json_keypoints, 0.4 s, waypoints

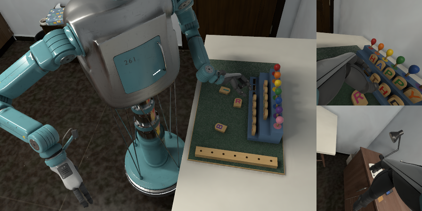R 366 -406 237, 0 0 -100, 100 0 0, 96, tips 15 -12 123, 21 106 124, 4 106 125. L 293 425 88, 84 19 -50, 29 -95 14, 24, tips 15 -19 125, 16 -74 125, 6 -44 71. Camera 861 -284 1086, -58 25 -77, 52 84 -12
{"right": {"points": [366.1, -405.7, 357.0, 308.1, -405.7, 237.0, 424.1, -405.6, 236.9], "thumb": [15.0, -12.0, 123.1], "index": [21.2, 105.6, 124.3], "middle": [4.0, 106.3, 125.3]}, "left": {"points": [191.9, 402.0, 148.6, 299.7, 403.8, 91.5, 286.7, 445.7, 85.4], "thumb": [15.2, -19.5, 124.5], "index": [15.7, -73.7, 125.5], "middle": [6.3, -43.7, 71.4]}}

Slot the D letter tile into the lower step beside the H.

{"right": {"points": [366.6, -406.0, 356.8, 308.5, -406.1, 236.8, 424.5, -405.9, 236.8]}, "left": {"points": [177.1, 441.1, 133.8, 271.6, 388.7, 76.9, 283.3, 431.6, 74.2], "thumb": [14.8, -19.6, 124.5], "index": [14.7, -73.7, 125.5], "middle": [6.3, -43.5, 73.6]}}
